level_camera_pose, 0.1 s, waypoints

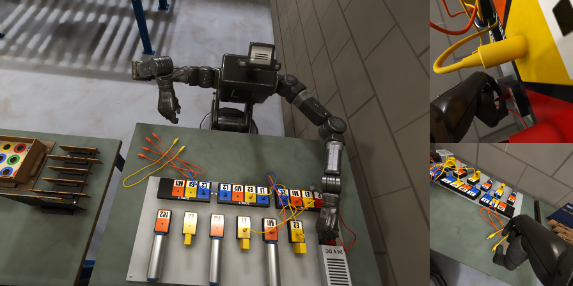R -104 757 529, 26 97 -2, -7 0 -100, 12, tips 18 27 106, 17 66 108, 7 43 74, -10 40 66, -21 39 59. L 542 867 49, 53 46 -71, 81 -2 59, 1, tips 18 -35 106, 18 -57 108, 7 -45 63, -10 -43 56, -22 -42 50. Base. Camera 1742, 7 88 47, 100 -8 0
R474689382526597498493500400012t500500500i500500500m500500500r500500500l500500500 L636717262553546429581498559001t500500500i500500500m500500500r500500500l500500500 B500500500

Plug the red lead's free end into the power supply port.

R474689382525597498493500400013r500500499l500500499 L635716262553546429581498559000t500493496i502508495m500501501
